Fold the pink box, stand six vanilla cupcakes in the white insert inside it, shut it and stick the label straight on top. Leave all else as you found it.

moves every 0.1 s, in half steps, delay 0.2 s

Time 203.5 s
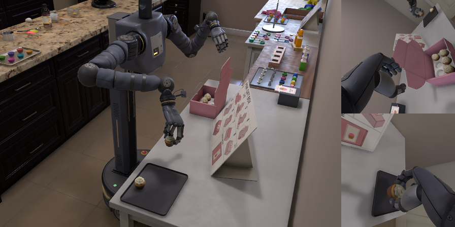C531 R506703540473594479565501424038t515520624i524574625m506574625r490541562l478539556e422646565 L574671712534586462509537592032t515477624i521430625m504429625r488429621l472427609e538702790

R541480601507470503500
R541480601507470503500
R542484603508470505500
R542484603507470503500
R542484603507470503500e575488492
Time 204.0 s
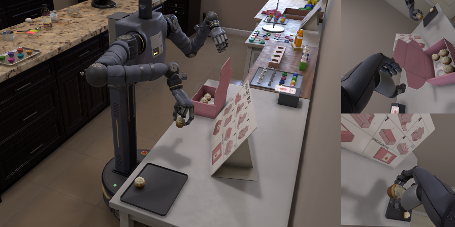C531 R517697567477594477584507446038t515520624i524574625m506574625r490541562l478539556e432645562 L574671712534586462509537592032t515477624i521430625m504429625r488429621l472427609e538702790

R542484603507470503500e581486495
R542486603507470503500e586486499
R541488601507470503500e590486506
R540488600507472503500e591486510
R538488596506472501500e590490517
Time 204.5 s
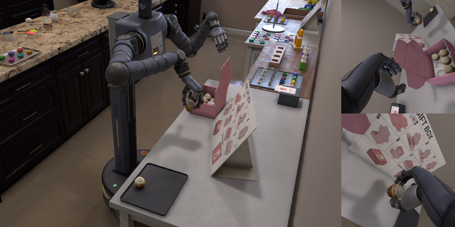C531 R529693595481595476595512472038t515520624i524574625m506574625r490541562l478539556e453642560 L574671712534586462509537592032t515477624i521430625m504429625r488429621l472427609e537702790

R537492595506472501500e589492523
R537504595502472496500e586496525
R538516596499472491500
R536524597499472487500
R536528597499472487500
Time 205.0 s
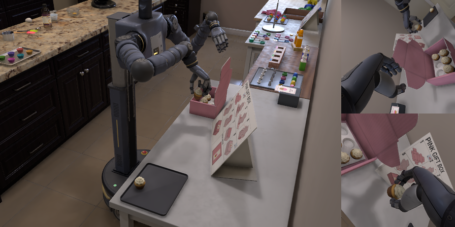C531 R539691621486596474599514498038t515521624i524574625m506573625r490541562l478539556e478640565 L574671712534586462509537592032t515477624i521430625m504429625r488429621l472427609e538702790

R535532598498472485500
R536536597498472485500e579522552
R533540592499472487500
R532542586499472487500t499503500i500498500m500498500
R528544577499472487500
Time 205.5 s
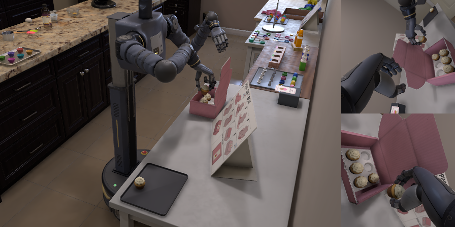C531 R551700650507595471596501526038t515521624i524574625m506573625r490541562l478539556e504647580 L574671712534586462509537592032t515477624i521430625m504429625r488429621l472427609e538702790

R528546565499474487500
R538558543499484491500e525536534
R546572518e517538527
R537584503t500504499i500497500m500497499
R518588496
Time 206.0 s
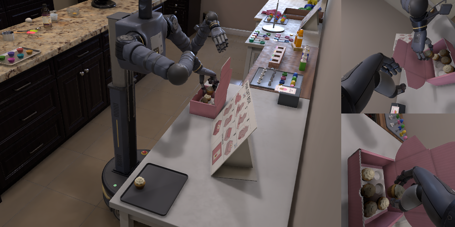C531 R559712666521594472589493545038t514521625i524574625m506573626r490541562l478539556e512655589 L574671712534586462509537592032t515477624i521430625m504429625r488429621l472427609e538702790

R504570495
R498546497
R499522498
hold
hold
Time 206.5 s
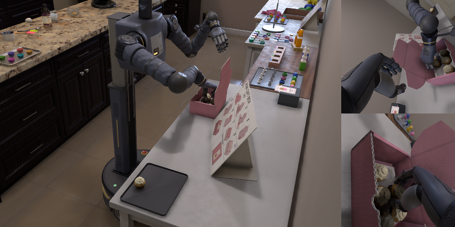C531 R564731667521594473589493545037t514521624i524573626m506572625r490541562l478539556e512667593 L574671712534586462509537592032t515477624i521430625m504429625r488429621l472427609e538702790

hold
Rt501503500i500499500m500499500
Rt500501500i500499500
Rt500499500i500501500m500501500
Rt500497500i500502500m500502500
Rt500497500i500503500m500503500
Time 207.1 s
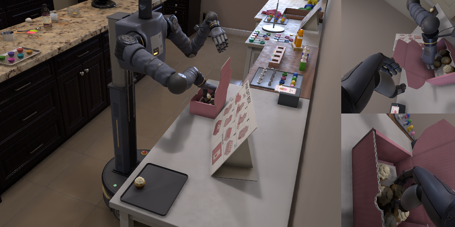C531 R564732667521594473589493545037t514521624i524573626m506572625r490541562l478539556e512667592 L574671712534586462509537592032t515477624i521430625m504429625r488429621l472427609e538702790

Rt500497500i500503500
hold
Rt500497500m500501500
Rt500495500i500502500m500502500
R502500499m500502500
